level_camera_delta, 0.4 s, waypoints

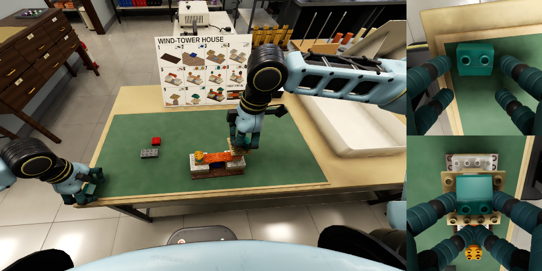R 108 372 251, -3 100 -3, 11 -3 -99, 24, tips 19 -20 129, 19 21 130, -19 4 129, -19 -4 129. L -366 506 150, 0 100 0, 5 0 100, 41, tips 19 29 131, 19 -28 131, -19 -29 131, -19 29 131. Base. Head -4 54. Camera 536, 0 81 59, 100 0 0

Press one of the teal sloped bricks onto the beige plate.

R499504500499499497485t500530485i500454469m500462465r500538465 L500500500500500500501i500499500m500500500r500500499 B500500500
